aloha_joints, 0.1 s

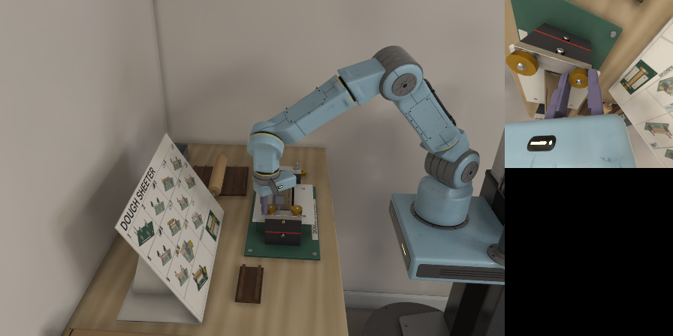R joints -35 37 -21 91 -2 65 47, 573 198 125, 0 0 -100, 83 55 0, 27. Torso joints 517. Base. Camera 521 1126 783, 8 -86 -50, -100 -9 -1
[-0.610, 0.645, -0.371, 1.584, -0.039, 1.133, 0.827, 0.37, 0.517, 0.000, 0.000, 0.000]

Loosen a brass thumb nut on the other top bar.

[-0.530, 0.625, -0.236, 1.595, -0.131, 1.107, 0.441, 0.26, 0.517, 0.000, 0.000, 0.000]
